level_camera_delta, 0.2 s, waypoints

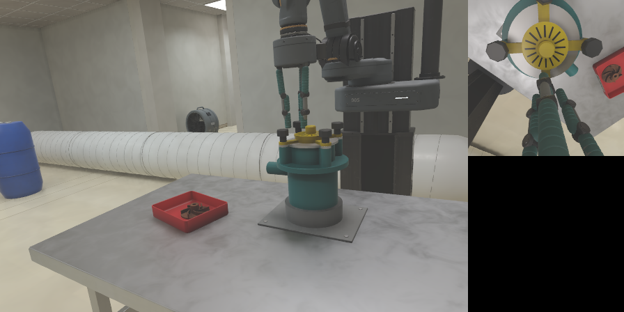R 151 113 772, 0 100 0, -59 1 -81, 33. Camera 1104, -2 23 97, 100 9 0

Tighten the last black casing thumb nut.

R500500500500447500500
